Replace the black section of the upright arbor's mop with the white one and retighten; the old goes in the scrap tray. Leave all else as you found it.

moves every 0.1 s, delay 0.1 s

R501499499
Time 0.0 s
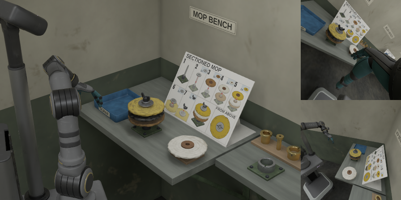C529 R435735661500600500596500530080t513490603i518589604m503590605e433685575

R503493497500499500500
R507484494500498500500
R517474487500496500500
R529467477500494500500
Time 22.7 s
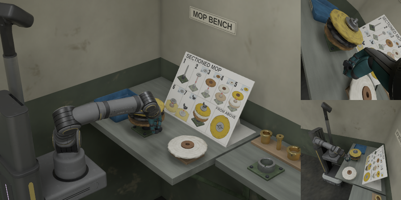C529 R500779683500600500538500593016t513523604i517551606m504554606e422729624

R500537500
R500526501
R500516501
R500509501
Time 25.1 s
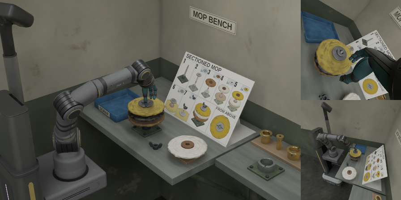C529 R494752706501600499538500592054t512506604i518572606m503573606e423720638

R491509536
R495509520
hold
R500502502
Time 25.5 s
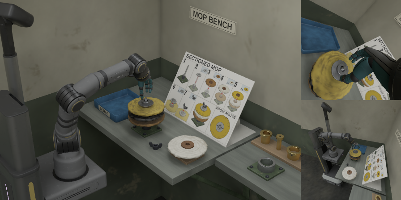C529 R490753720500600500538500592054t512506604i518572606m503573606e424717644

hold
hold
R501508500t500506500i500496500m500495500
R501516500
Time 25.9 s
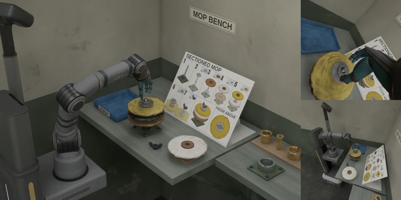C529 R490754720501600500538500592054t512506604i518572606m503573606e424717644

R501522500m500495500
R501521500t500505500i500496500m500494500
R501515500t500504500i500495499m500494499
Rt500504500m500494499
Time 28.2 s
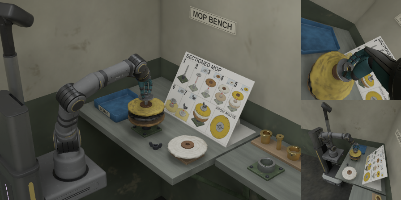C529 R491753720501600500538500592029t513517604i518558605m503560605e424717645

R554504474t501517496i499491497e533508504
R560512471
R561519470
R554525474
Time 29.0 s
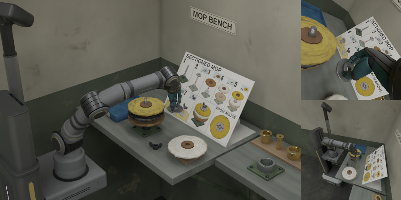C529 R522762705500600500538500593028t513518604i518558605m503560605e446726645

R501562499
R500561499
R500553500
R500541500
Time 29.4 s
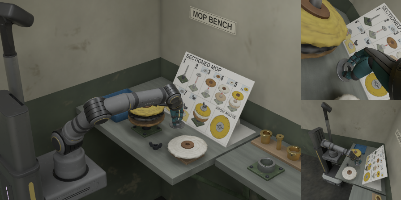C529 R523782704500600500538500592028t513518604i518558605m503560605e448730641

R499529501
R500518500
R500509500
Rt500516496m501493498
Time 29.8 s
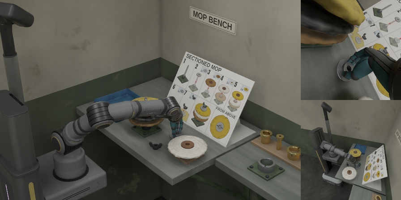C529 R523794704500600500538500592028t513518604i518558605m503560605e450733639

hold
hold
Rt500512498i500494499m501495499
R500497500t500504500i500498500m500498500
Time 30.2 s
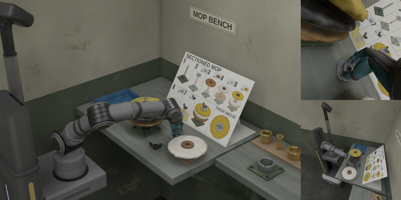C529 R523795704501600500538500592028t512518604i518558605m503560605e451733639

R500494500t500499500i500501500m500501500
R500490500t500499500i500501500
R500483500t500498500i500502500m500502500
R500477500t500498500i500503500m500502500
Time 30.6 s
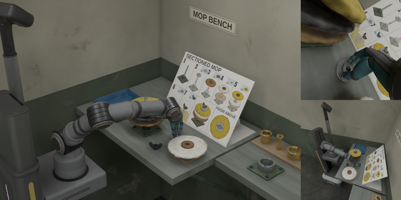C529 R523793704500600500538500592031t512516605i518559605m503561606e450733639

R500472501t500493500i500508500m500508500
R500472501t500488500i500513500m500513500
R500479501i500513500m500512499
hold
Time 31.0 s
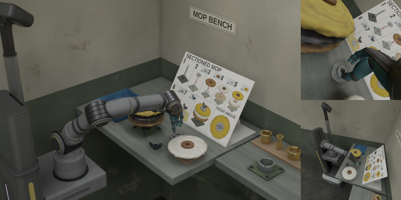C529 R523785704501600500538500592044t512510605i518566605m503568606e449730640

hold
Rm500501500
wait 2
Rt500499500i499501500m500499500
Rt500497500i498505500m500490499
Rt501492500i497509500m501474486
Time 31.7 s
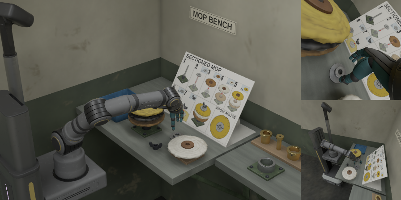C529 R523782704501600500538500592059t512503605i518575605m503575605e448730640

Rt501489499i496511499m502464467
Rt500489499i496509499m502473462
Rm501487472
Rt500497499
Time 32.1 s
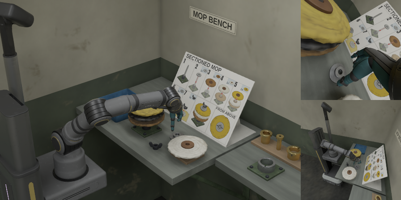C529 R523782704501600500538500592058t513492604i514587604m505540576e448730640

Rm500499495
hold
hold
hold
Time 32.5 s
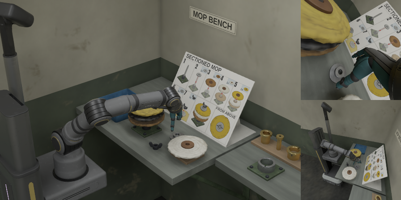C529 R523782704501600500538500592060t513490603i513589604m505537563e448730640

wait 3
R498489500501503501500t500508501i500492501
R495478499503507502500t500512497i500486493e487488505
R487465498505513504500t500514492i500487492e474480505
R479460497507518505500t500510498i500495501e463476505
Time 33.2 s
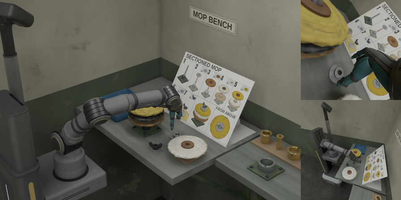C529 R523779704500600501541499591050t513496604i512580604m505537562e447729641

R472460497508521506500t500499500i500502500
R469464499508522506500t500500497i500499496
R468469502508522507500t500502498i501498499
R468474505508522507500t500509498i501494501m500500498
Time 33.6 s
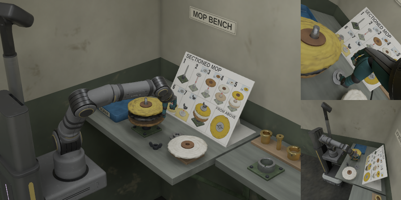C529 R514766703495599510560495580040t513503600i513575600m505537562e432720642

R468479509508522507500t500501497i500500498m500499500
R470481512508522507500t500502500i500496498m500500499
R472484516508522507500t500505500i500494497m500500498
R474486519508522507500t500498500i500502500m500500501
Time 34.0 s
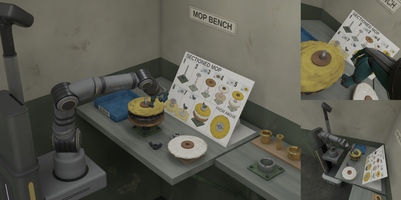C529 R503758706492597521579493560034t513507597i513572598m505536562e417716645

R476490523508522507500t500502499i500499499m500500501
R479494525509522507500t500495497i500505498
R482500526509522507500t500499500i500500499
R485507524508521506500t500504500i500495499m500500498
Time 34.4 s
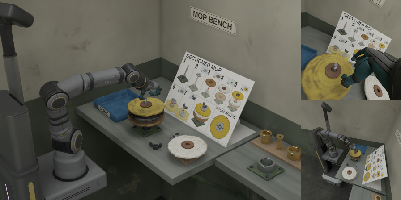C529 R495754714492594533593495537032t513508597i513570597m505536562e408715646

R489518518507517505500t500498499i500502500m500500501
R494527511505513504500m500500501
R498528505
R500524502
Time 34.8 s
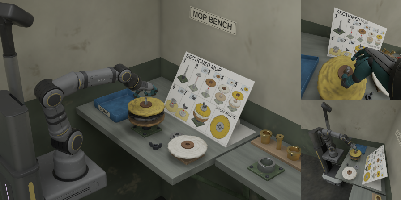C529 R490758721494591542599499516034t513507596i513571596m505536562e404714649

R500518500
R501515499
R501509500
R501505500
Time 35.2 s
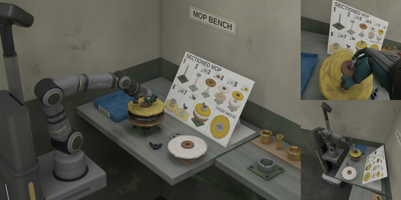C529 R490766721494590543599500513037t513505595i513573596m505537563e404714650

hold
Rt499500500
hold
Ri499501500
Rt500505496i500495495
Rt500511496i500489495
Rt500507500i501493500m500500499
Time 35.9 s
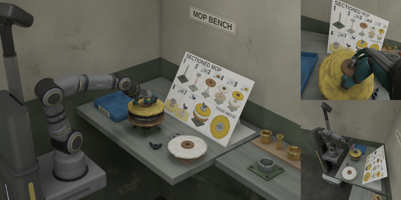C529 R490767721494590543599500514033t513507593i513571594m505537563e404714650

Rt500504502i500496502m500500497
Rt500499502i500500502
Ri500499501
Rt500500499i500498499m500500499
hold
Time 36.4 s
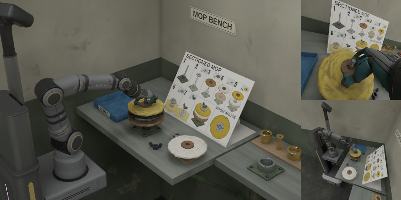C529 R490766721495590543599499513029t513511593i513568594m505537560e404714650

Rt500501499
Ri500498499
R500500501
R500499501t500501499i500498499
hold
Rt500502499
Ri500497499m500500499
Rt500504498i501494497
Rt500505498
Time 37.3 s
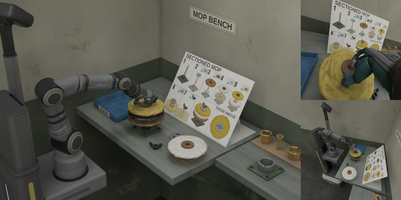C529 R490766721494590543599500514028t513512592i513568593m505537559e404714650

Rt500506498i501493497m500500499
Ri501492498
Rt500508498i501490497m500500499
Rt500509498i501489497m500500499
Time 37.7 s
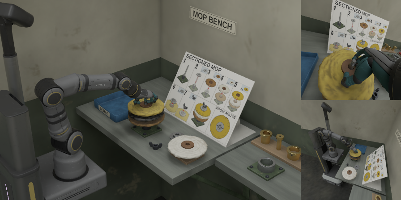C529 R490767721494590543599500514028t513512591i513569592m505537558e404714650

Rt500510498m500500499
hold
Rt500511497i502487496m500500499
hold
Rt500512497i502486496m500500499
hold
Rt500513496i502485495m500501499
hold
Rt500515496i503483495m500500498
hold
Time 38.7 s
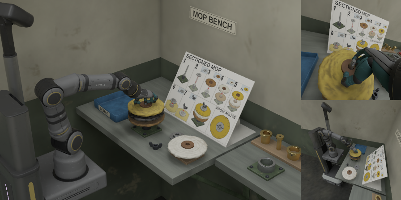C529 R490766721494590543599500514028t514512592i513569592m505537555e404714650

R501499500t500516495i503482494m500500499
R501497500
R501495500t500517494i503481493m500501499
R500493500
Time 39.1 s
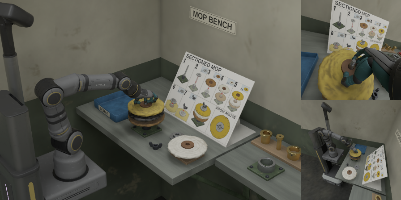C529 R490766721494590543599500514028t514512592i513569592m505537554e404714650

R500490500
R500485500
R501481500
R501479500
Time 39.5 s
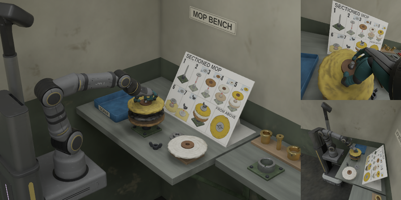C529 R490763721494590543599500514028t514513592i513569592m505538553e403714650

R501479500
R501479500e501501496
R500478501
R500477502
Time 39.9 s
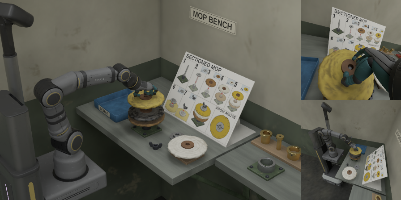C529 R490756721494590543599500513028t514513592i513569592m505538553e403714650

R496479512
R489483529
R484490546
R482497559
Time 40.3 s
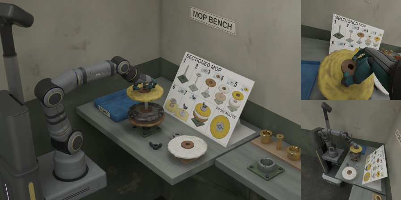C529 R489749725494590543599500513028t514513592i513569592m505538553e404714651

R484505565
R488511569
R495516569501500500500
R502521568
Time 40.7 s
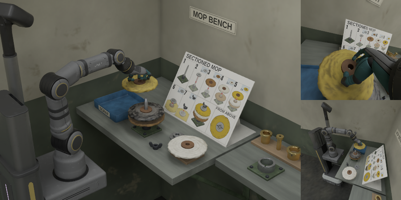C529 R483750745494590543599500513028t514513592i513569592m505538553e408712661

R510525566
R518528563
R525531559
R531533555
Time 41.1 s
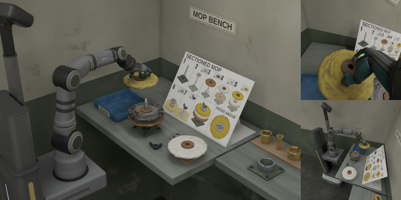C529 R485758768494590543599500513028t514513592i513569592m505538553e418712677

R535537550
R537541546
R536546539
R533551532
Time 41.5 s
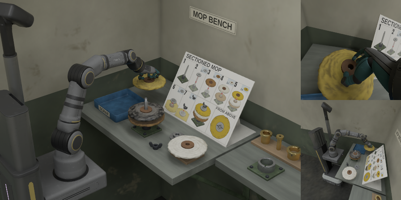C529 R495770786494590543599500513028t514513592i513569592m505538553e429720695

R526551522
R516545512
R508535504
R503526500
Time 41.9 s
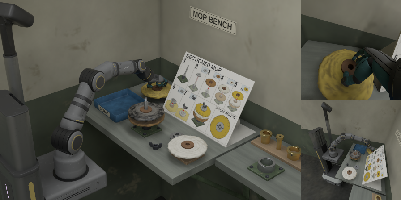C529 R504787796494590543599500513028t514513592i513569592m505538553e437730707

R502516499
R502509499
hold
hold
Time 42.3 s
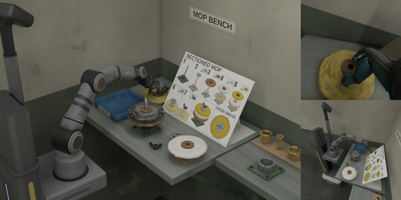C529 R505794796494590543599500513028t515513592i513569592m505538553e437732708

R501501499t499513496i502484496
R501499499t499505499i500494499
R501496499t500499500i500500501
R500492499t499499500i500502502
R499481495t499498500i500503503
R498472488t500496502i500505505m500500501
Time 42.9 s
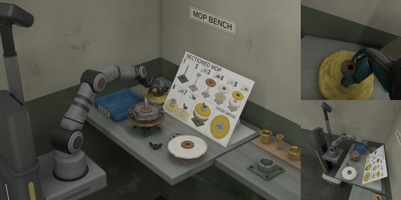C529 R505792796494590543599500513029t514512592i513570593m505538553e437732708

R495465472t500493504i500503503m500499504
R493462458t499494503i499501500m500498506
R490463447m500499506
R489465442i500500499m500500505
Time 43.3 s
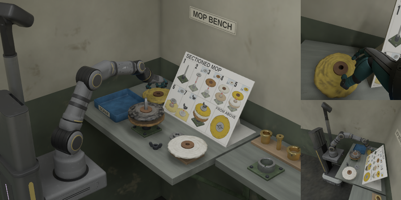C529 R503781786495590544599499513036t514506595i513573596m505536558e434725701

R488468440i500501500
R488471438m500500502
R488473437
R487474436m500500501
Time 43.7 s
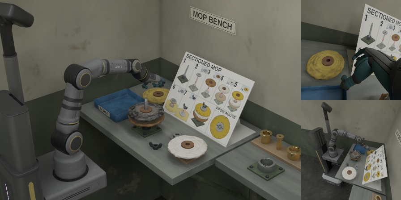C529 R499770766495590544599499513037t513505595i513574596m505537562e426715685

R487476436
R487477436
R488479435
R488481436
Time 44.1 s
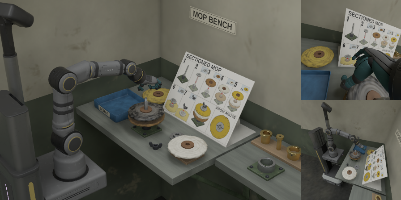C529 R495762745495590544599499513038t513505595i513574596m505537562e414711670

R489485439
R490491446
R493503461
R496516477
